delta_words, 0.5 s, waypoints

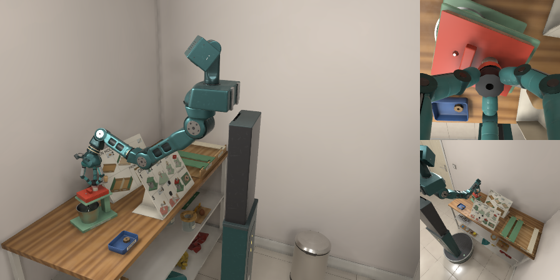R -571 801 1427, 0 100 0, 77 0 64, 25, tips 0 -21 151, 17 10 151, -18 10 151. Base. Camera 1861, 1 37 93, 100 -2 0

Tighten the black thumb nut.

R up 1 cw 46 close 15t500499500i499500500m501500500 B500500500
